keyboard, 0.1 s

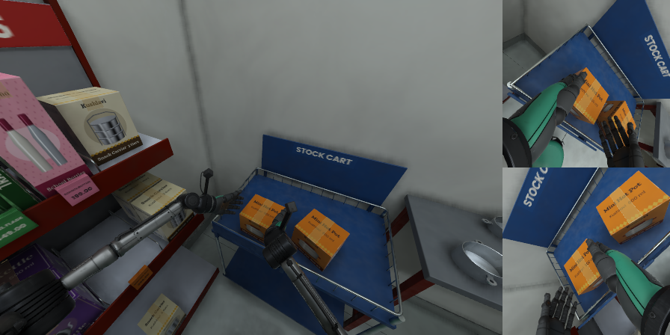R 42 507 381, -56 32 77, 75 58 30, 30, tips 55 104 74, 26 144 97, 4 154 102, -17 142 101, -39 120 88. L -16 513 409, 93 32 -16, 6 -59 -81, 29, tips 56 -104 75, 26 -143 97, 4 -153 102, -18 -145 97, -40 -123 85. Base. Head 0 36. Camera 1427, 0 61 79, 100 0 0

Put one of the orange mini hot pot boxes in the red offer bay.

R> a1 w1 L> x1
